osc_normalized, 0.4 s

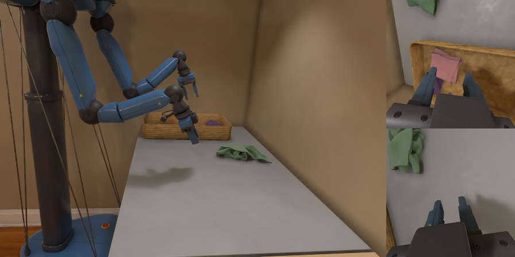R 576 -122 944, 41 29 -87, 3 -95 -30, 30. L 547 289 1055, 35 0 -94, -94 0 -35, 50. Base. Camera 564 -1198 1306, 0 96 -28, 100 2 6

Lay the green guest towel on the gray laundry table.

[0.306, 0.446, -0.054, 0.453, -0.066, -0.564, 0.37, -0.085, -0.375, 0.009, -0.011, -0.033, 0.093, -0.06, 0.000, 0.000, 0.000]
